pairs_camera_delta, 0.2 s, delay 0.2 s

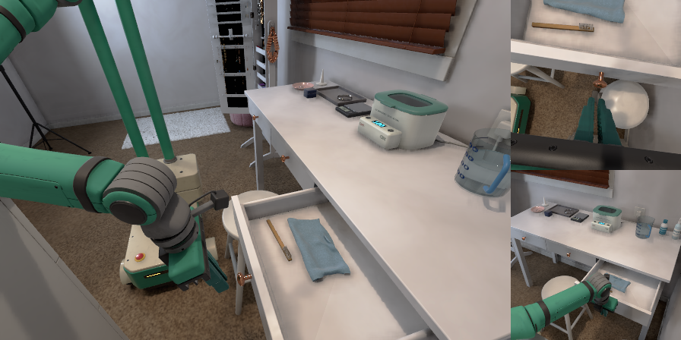R -71 230 490, 30 74 61, 27 54 -79, 7. Camera 505, -5 -82 -57

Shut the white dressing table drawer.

position x=+6 y=+5 z=+4 rotation rx=+0.0 ry=+0.3 rz=-0.5 grip=+1
